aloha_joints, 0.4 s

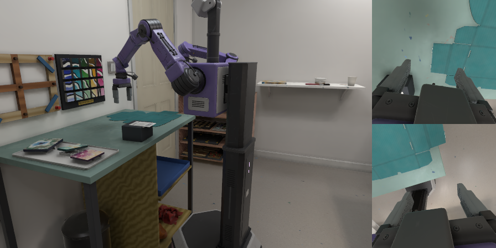R joints 150 72 55 121 -20 -126 91, 385 -299 249, 0 0 -100, 0 -100 0, 94. L joints 145 -1 16 87 9 -70 38, 545 139 163, 0 0 -100, 0 -100 0, 94. Torso joints 737. Base. Camera -458 1162 383, 48 -84 -26, -87 -50 0
[2.538, -0.014, 0.287, 1.521, 0.163, -1.223, 0.672, 1.00, 2.616, 1.263, 0.958, 2.115, -0.344, -2.205, 1.581, 1.00, 0.737, 0.000, 0.000, 0.000]

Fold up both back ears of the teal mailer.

[2.464, -0.049, 0.286, 1.446, 0.172, -1.218, 0.693, 0.57, 2.436, 1.152, 0.973, 1.972, -0.522, -2.015, 1.381, 0.57, 0.737, 0.000, 0.000, 0.000]
